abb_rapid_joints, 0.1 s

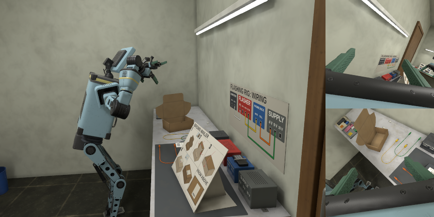R joints 27 82 57 119 -58 100 8, 306 -395 479, 55 48 -68, 60 -79 -7, 110. L joints 108 52 -58 89 -31 30 -45, 597 190 584, 45 -87 23, -89 -44 10, 110. Torso joints 456. Base. Camera -113 -1899 647, 31 92 -23, 94 -33 -6
T_ROB_R: MoveAbsJ [26.9,81.8,56.8,119.3,-57.6,100.0,7.7], vmax, fine, tool0;
T_ROB_R: g_MoveTo 110.0;
T_ROB_L: MoveAbsJ [108.5,52.3,-58.0,88.8,-30.7,30.4,-45.3], vmax, fine, tool0;
T_ROB_L: g_MoveTo 110.0;
Set_torso [456.1];
Set_base [0.0,0.0,0.0];

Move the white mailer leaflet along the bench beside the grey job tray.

T_ROB_R: MoveAbsJ [27.0,81.9,56.8,119.2,-57.5,100.0,7.8], vmax, fine, tool0;
T_ROB_L: MoveAbsJ [110.8,52.9,-58.8,86.7,-42.7,43.3,-36.3], vmax, fine, tool0;
